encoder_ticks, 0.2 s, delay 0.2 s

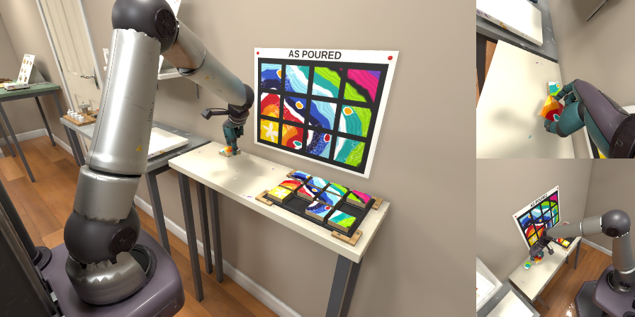R joints -10 27 2 94 42 38 -80, 564 192 65, 7 -3 -100, 48 88 0, 29, tips 16 16 124, 15 76 125, 7 45 63, -10 43 56, -22 42 51. Torso joints 565. Base. Camera -20 -402 437, 64 62 -45, 69 -73 -2
1935,2351,2071,3122,2524,2483,1136,29,16,16,124,15,76,125,7,45,63,-10,43,56,-22,42,51,565,0,0,2048

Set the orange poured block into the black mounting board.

2018,2252,2023,3265,2559,2413,1167,14,17,29,122,16,63,123,7,45,63,-10,43,56,-22,42,51,565,0,0,2048
